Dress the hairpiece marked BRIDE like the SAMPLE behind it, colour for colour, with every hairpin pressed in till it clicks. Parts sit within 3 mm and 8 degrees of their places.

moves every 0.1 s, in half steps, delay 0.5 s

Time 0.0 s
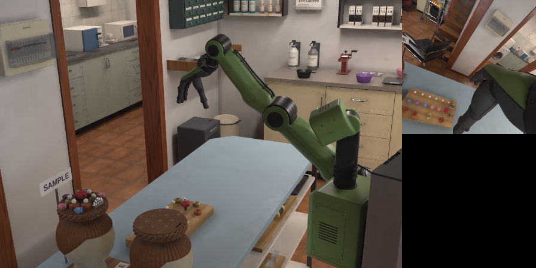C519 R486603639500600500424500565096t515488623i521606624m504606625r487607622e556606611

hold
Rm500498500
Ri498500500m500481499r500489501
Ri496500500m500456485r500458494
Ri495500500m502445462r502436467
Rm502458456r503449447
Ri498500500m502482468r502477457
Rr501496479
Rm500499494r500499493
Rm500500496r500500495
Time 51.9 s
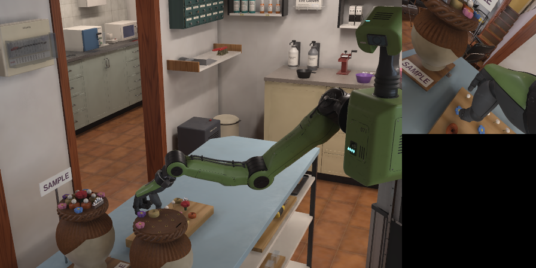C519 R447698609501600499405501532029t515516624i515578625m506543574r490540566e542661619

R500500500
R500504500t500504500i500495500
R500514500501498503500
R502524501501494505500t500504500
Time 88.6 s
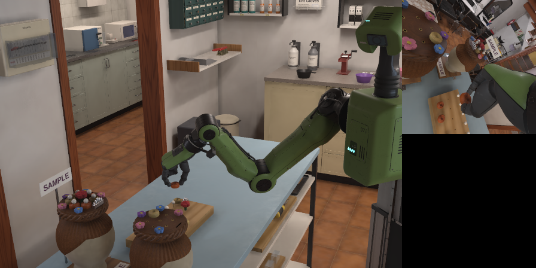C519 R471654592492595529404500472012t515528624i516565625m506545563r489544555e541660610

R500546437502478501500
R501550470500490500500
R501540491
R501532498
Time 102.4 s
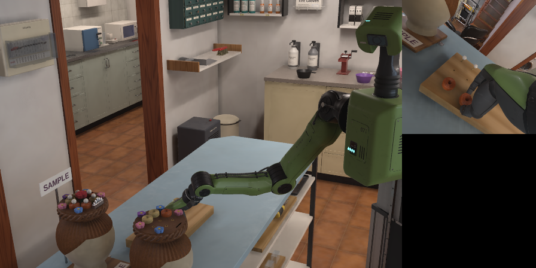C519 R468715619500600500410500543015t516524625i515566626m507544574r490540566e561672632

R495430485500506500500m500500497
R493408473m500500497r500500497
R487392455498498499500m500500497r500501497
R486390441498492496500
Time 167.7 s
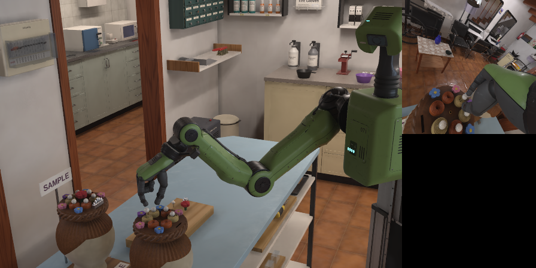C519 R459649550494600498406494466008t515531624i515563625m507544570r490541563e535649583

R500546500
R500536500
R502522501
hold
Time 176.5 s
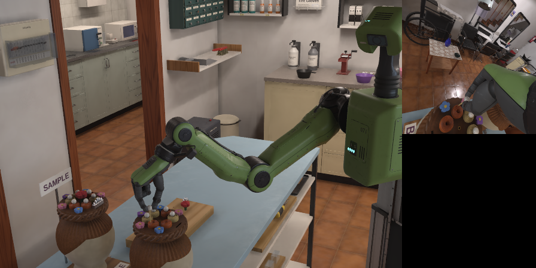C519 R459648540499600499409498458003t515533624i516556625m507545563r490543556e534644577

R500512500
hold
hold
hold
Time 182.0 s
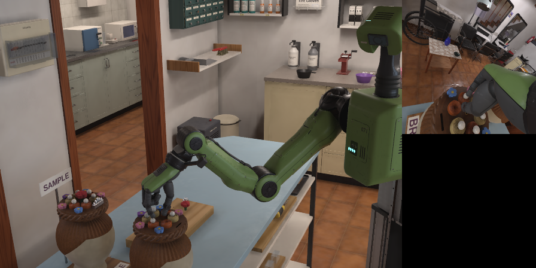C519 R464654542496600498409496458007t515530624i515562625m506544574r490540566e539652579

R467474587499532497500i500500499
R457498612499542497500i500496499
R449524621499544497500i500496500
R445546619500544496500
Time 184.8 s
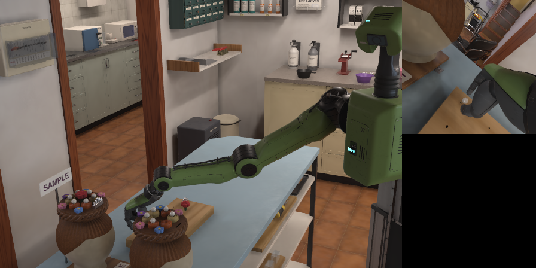C519 R435712619500600500405500530013t515526625i515564626m506544574r490540566e531648615

Rt500504499i500496499
Rt501508497i501492496m500500498r500500498
Rt501512496i502488495m500500497r500500497
Rm500500497
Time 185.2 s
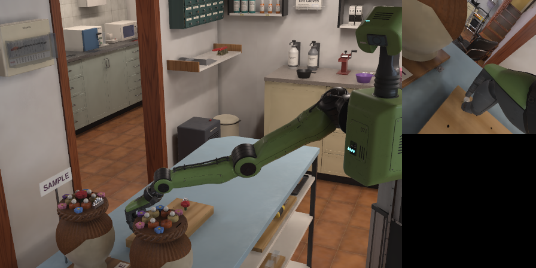C519 R435712619500600500405500530004t515532625i516558626m506544574r490540566e530647615

R500492500t502513496m500500497r500500497
R500474500500502500500m500500497r500500497
R501456498500506500500m500500497
R501442498500506500500i502488496m500500497r500500497
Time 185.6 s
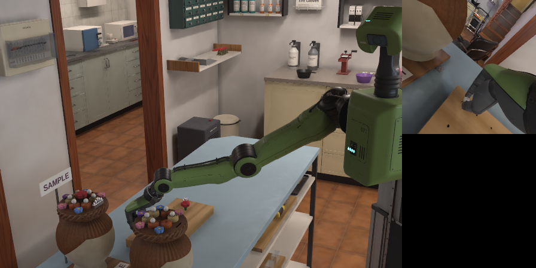C519 R435713619500600500405500530002t515533624i516556625m506544572r490540564e530647615

R500424488500504500500
R501402470t502511497m500500497r500501497
R505390452497498501500
R510388436498494499500m500500497r500501498
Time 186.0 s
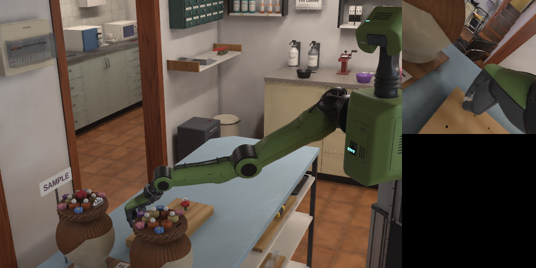C519 R435707618500600500405500532002t515533624i516557626m506544569r490540561e531649616

R515392428498488499500
R521396422498484499500
R526402418498482499500m500501498r499501499
R532406414497480498500
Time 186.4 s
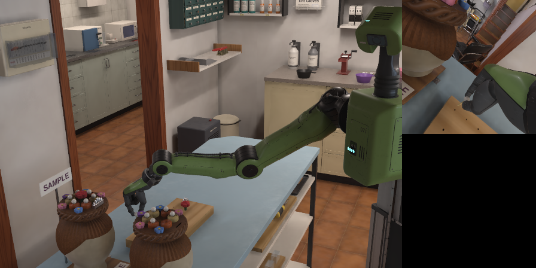C519 R436688613500600499406500533002t515533624i517556626m506544566r490541558e532649616

R537410410498476499500
R543414409498472499500
R548420408501470498500
R553428403501466498500
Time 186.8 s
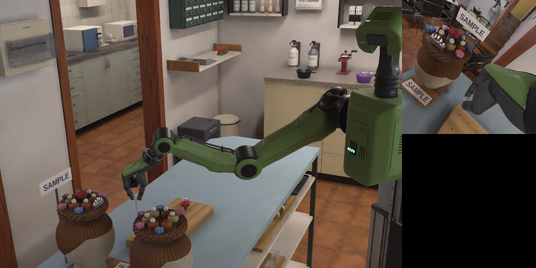C519 R440666597500600498403500523002t515533624i517556626m506544563r490542556e530647609

R557440397503462499500
R560454391503456499500t503512497r500501500
R560478391505454499500
R555504396505454499500
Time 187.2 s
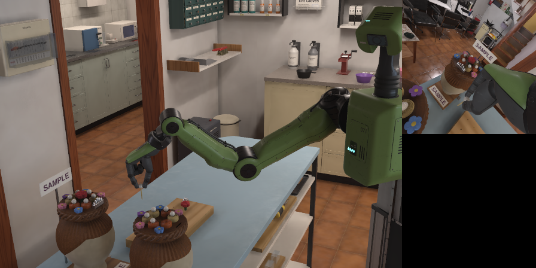C519 R448649580500600497400501506002t515533624i517556626m506545562r489542556e528644602

R540526417503464499500
R521540452501480498500
R509536482
R503518495
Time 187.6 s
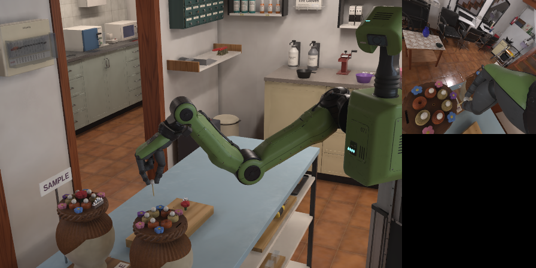C519 R461638556501600501404501472002t515533625i517556626m506545562r489543556e530641584

hold
hold
hold
hold
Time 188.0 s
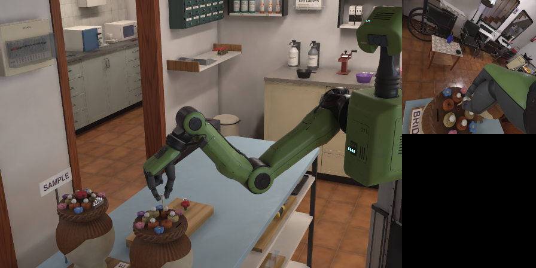C519 R467644545502600503410503456002t515533625i517556626m506545562r489543556e535645577

R504506493500496504500
R508512486499492506500
R509514485498494508500
R509514489498496508500
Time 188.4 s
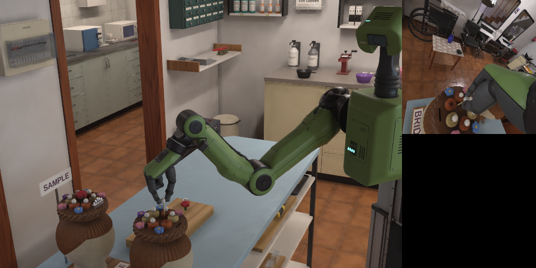C519 R467645544502600503410503456002t515533625i517556626m506545562r489543556e535645577

R505516496
R503518499
R500516500500500500500
R501518498
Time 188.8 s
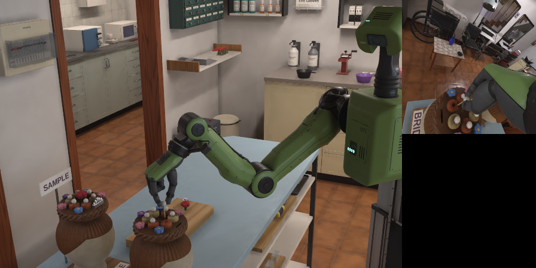C519 R468647542498600502412499453002t515533625i517556626m506545562r489543556e537648577

R501518498
R500516500
hold
hold
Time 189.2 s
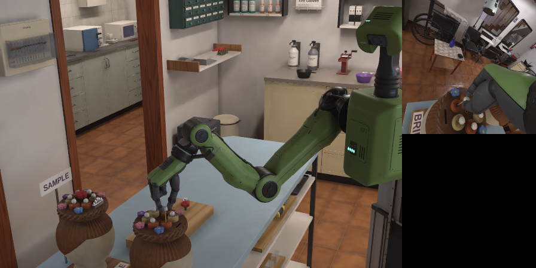C519 R469650542496600501413497452002t515533625i517556626m506545562r489543556e540651577

R498504499
hold
hold
R500508500
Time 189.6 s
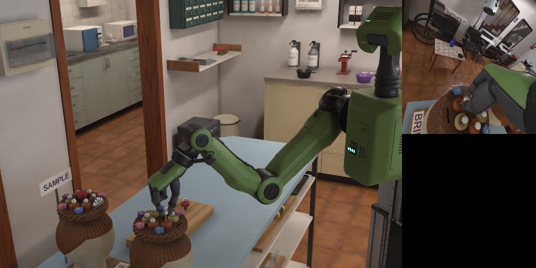C519 R469653541496600501413497452002t515533625i517556626m506545562r489543556e541653577

R500514500t504512496
hold
hold
hold
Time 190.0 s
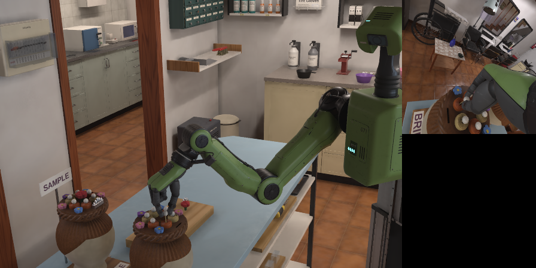C519 R469653541496600501413497452002t515533625i517556626m506545562r489543556e541653577

R500504500t501506499i500494498
R500500500t499500500i500500501
R502486501t500499500i500502500
R503474502t500498500i500502500
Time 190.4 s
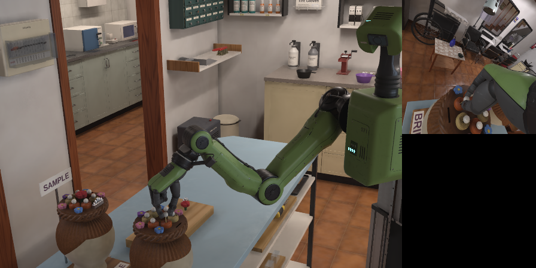C519 R469654541495600501413496452002t516533624i517556626m506545562r489543556e541653577

R516472507t500496500i500503499
R528480512t500497500i500505500m500500501r500499501
R523492509t499499500i499505500m500499505r500498505
Rm500497506r501497506
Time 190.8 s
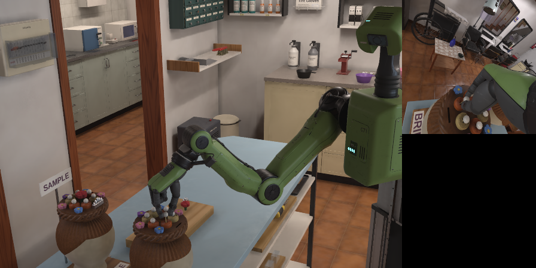C519 R469653542496600501413497452004t516532625i516559627m506545562r489543556e541653577

Ri499501499m500500505r501498507
R498500499m500500503r500499505
Rm500500502r500500504
R500504500m500500502
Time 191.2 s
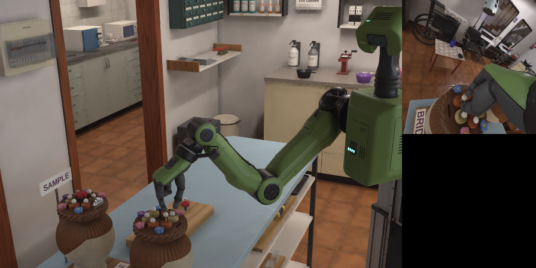C519 R473649543496600501413496452009t516529625i516563626m506545564r489542557e541653577

R500510500m500500502
R500518500m500500502
R500522500m500500502
R502536501m500500502
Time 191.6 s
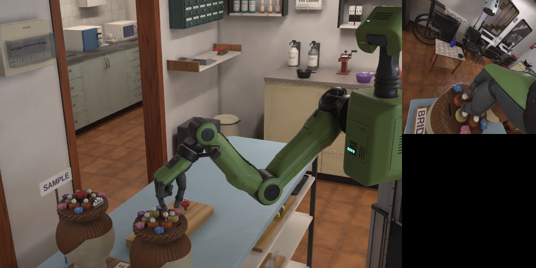C519 R473649543496600501413497452009t515530625i516564625m506544569r490540564e541653577

R502544501m500500502
R499536502m500500502
hold
Ri499500501
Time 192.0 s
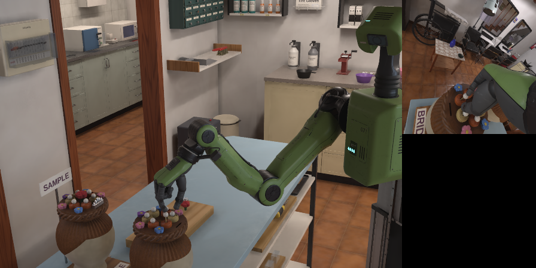C519 R473651543495600500413496452008t515530625i516563625m506543571r490540566e542655578

hold
R499516502t500495500i499505501
R500500504t500487500i499516501
R497478510502502497500t500483500i500524500
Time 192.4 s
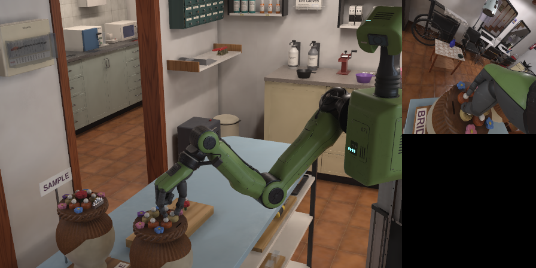C519 R473655543494600500413495452009t515530625i515564625m507543573r490540566e544657578

R486456538501514498500
R479448574499528497500i501506499
R474472603500540496500i500497500
R469502619499548495500
R468528623500550493500
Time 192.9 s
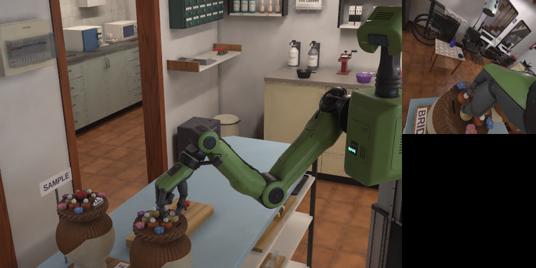C519 R473654544495600501412496452021t515522625i514573626m507543574r490540566e543656578

R472542621502548492500
R479552618503546490500
R483558615504544493500
R488566614506542494500
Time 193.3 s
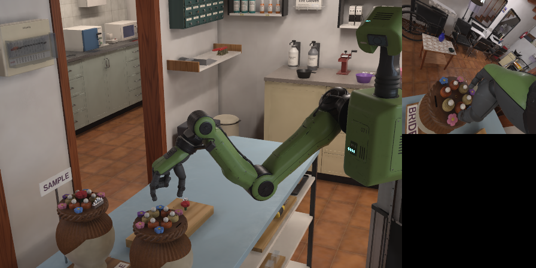C519 R469647560498600501404498473036t515512625i515583626m506543574r490540566e536653590

R493568613506540494500
R498568613507540492500
R502568610509538493500
R507568609509536496500
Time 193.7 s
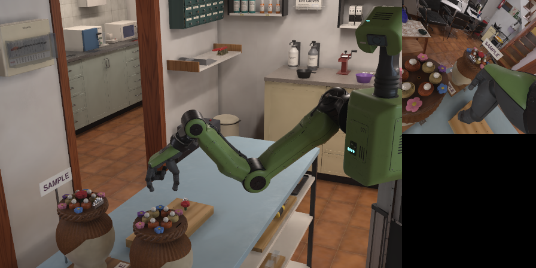C519 R464656585505600502400504508036t515512625i515582626m506543574r490540566e536656608

R512568609509534496500
R518566611511532497500
R522564611512530496500
R527562611514528497500
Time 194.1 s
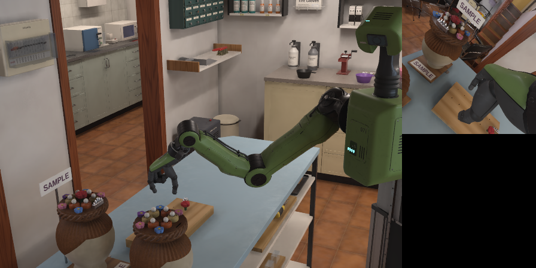C519 R462671609511599504408508538036t515512625i515582626m506543574r490540566e540658623

R529560608513528498500
R532556603513526498500
R533548594513522498500
R529534573510516499500
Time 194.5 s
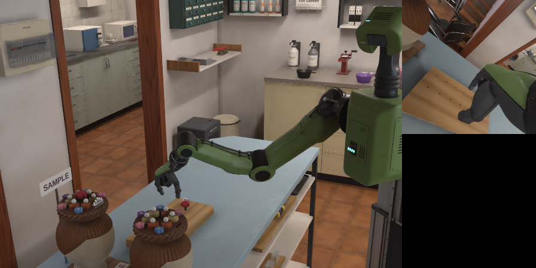C519 R465685633515599508420507560036t515512625i515582626m506543574r490540566e546659636

R520522549507510500500
R511510525
R505504508501502498500
hold
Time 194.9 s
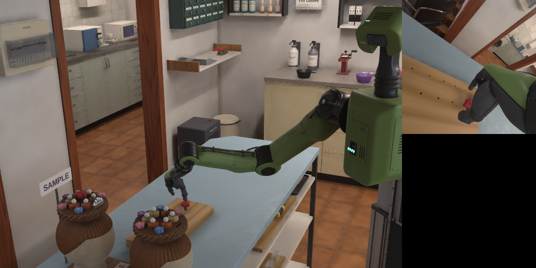C519 R471697653519597512433504574036t515512625i515582626m506543574r490540566e551659644

R501498498500500500500
hold
hold
R497512501502490501500t500504500i500497500
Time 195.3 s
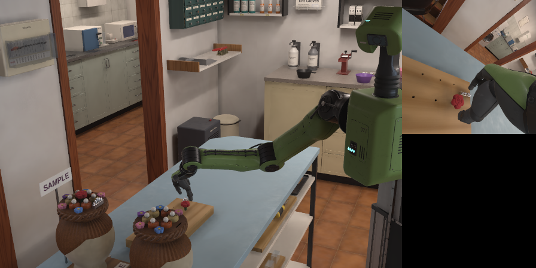C519 R475702665521597516439500579036t515512625i515582626m506543574r490540566e554658649

R497524501502482504500t500505500i500496500
R500532500502480504500i500495500
R500532500503482502500t500504500i500495500
R499526497502486501500t500504500i500494500
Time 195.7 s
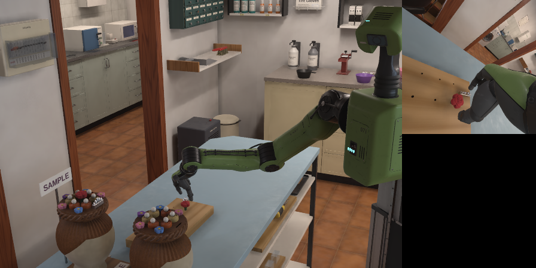C519 R475702664521597516439500580036t515512625i515582626m506543574r490540566e554658649

R499516497t500504500i500494500
R501508498500498500500t500504500i500493500
R500504500t500504500i500493500
Rt500505500i500493500
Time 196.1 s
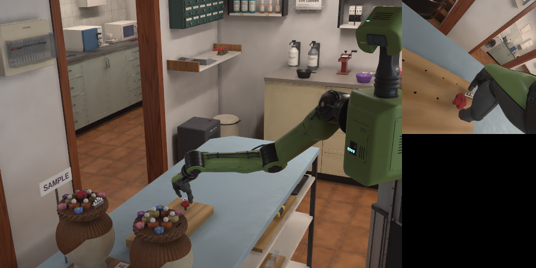C519 R475707665517597520430497572029t515516625i515577626m506543574r490540566e558660650

Rt500505500i501493500
Rt500505499i501493498
Rt501516496i502483495m500500498r500500498
R500496500t502526492i504474490m500500497r500500497
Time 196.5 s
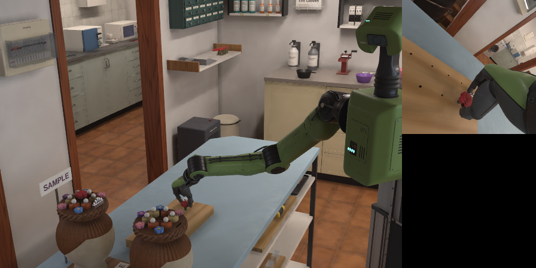C519 R475710665516596521427497568022t515520625i515571626m506543574r490540566e559661650

R500482500500506500500t503530490i505473489m500500497
R500464500500512500500t502530490i505471488m500500497r500500497
R499448497500516500500m500500497r500500497
R496436491500516500500t507528491i493471487m500500497
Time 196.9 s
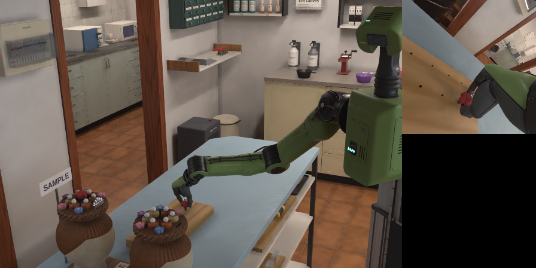C519 R475710665516597521427497568017t515522625i515566626m507543574r490540566e559661650

R488418474498508499500t511528491m500500497r500500497
R478402452496498500500t511521494i499478492m500500497
R472398430494486499500t508514497i500486496m500500497r500501497
R471404415492474498500t502514497m500500497
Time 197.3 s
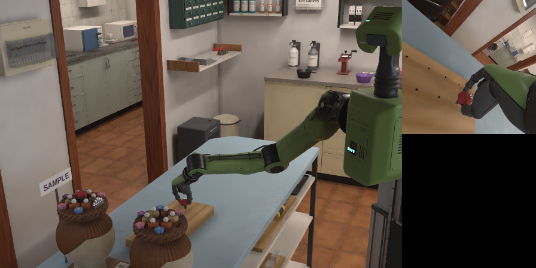C519 R475706665517596520431497572013t511526624i525565626m507543570r490540562e557659650

R472410406493466496500i502487496m500501498r500501498
R473414400492460498500t497514497i502486496m500501498r500501499
R476418395494456499500t497515496i502485496m500501499r500501499
R478420392496452500500t498516496m500501499r500501499
